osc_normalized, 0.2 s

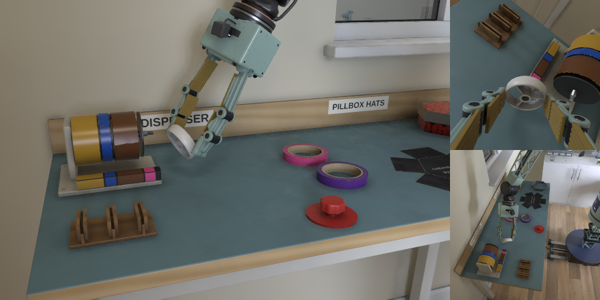R 832 488 96, 1 51 -86, 88 41 25, 72. Camera 52 663 350, 90 -28 -34, -30 -95 0

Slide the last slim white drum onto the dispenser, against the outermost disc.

[0.149, -0.028, 0.005, 0.204, 0.198, -0.210, 0.29]
